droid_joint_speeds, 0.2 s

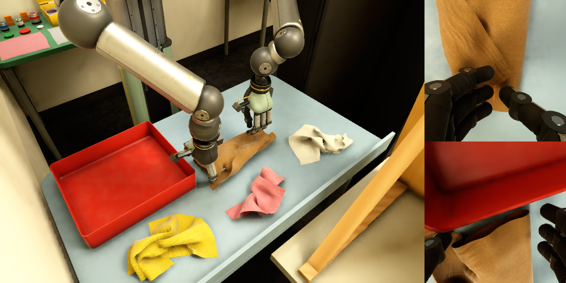R joints 62 16 -102 54 -66 5 -43, 481 -122 35, -27 13 -95, -95 12 29, 95, tips 0 -57 145, 23 55 147, 0 55 147, -23 55 147. L joints 42 18 -61 74 -84 -42 128, 477 81 77, -4 -5 -100, -100 6 3, 5, tips 0 13 145, 23 -10 147, 0 -10 147, -23 -9 147. Torso joints 915. Base. Camera 974 -440 714, -58 41 -70, 60 80 -2

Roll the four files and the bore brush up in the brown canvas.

[0.00, 0.00, 0.00, 0.00, 0.00, 0.00, 0.00, 0.23, 0.000, 0.000, 0.000, 0.000, 0.000, 0.000, 0.000, 0.000, 0.000, 0.000, 0.000, 0.000, 0.03, 0.04, -0.09, 0.08, 0.03, 0.06, 0.05, 1.00, 0.000, -0.016, -0.003, 0.000, 0.018, -0.001, 0.000, 0.018, -0.001, 0.000, 0.013, -0.001, -0.002, 0.000, 0.000, 0.00]
